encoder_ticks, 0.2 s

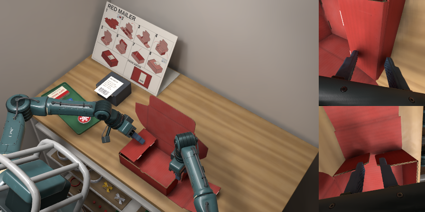R joints 91 28 -85 81 90 -95 -38, 527 -129 860, 0 0 -100, -100 -2 0, 30. L joints 93 45 -96 99 94 -49 45, 546 104 858, 33 -50 -80, 20 87 -45, 52. Torso joints 261. Base. Camera -123 -514 2141, 51 39 -76, 62 -78 1
3079,2368,1077,2973,3072,969,1618,30,3105,2562,955,3169,3116,1489,2563,52,261,0,0,2048

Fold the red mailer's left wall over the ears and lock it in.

3072,2366,1073,2967,3070,973,1614,31,3140,2525,903,3209,2961,1461,2715,48,261,0,0,2048
